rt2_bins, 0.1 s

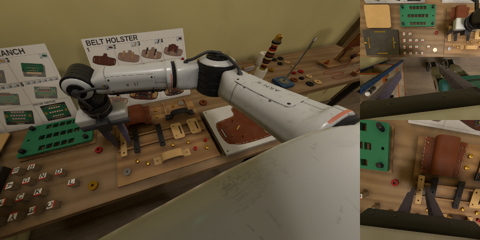R 454 58 36, 0 0 -100, -14 -99 0, 36. L 300 309 314, 0 0 -100, 0 -100 0, 128. Base. Head -25 52. Camera 138 -32 474, 56 -26 -79, -43 -90 0

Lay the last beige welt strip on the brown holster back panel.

0 128 128 124 128 128 128 184 128 128 128 128 128 128 0 128 128 128 128 128
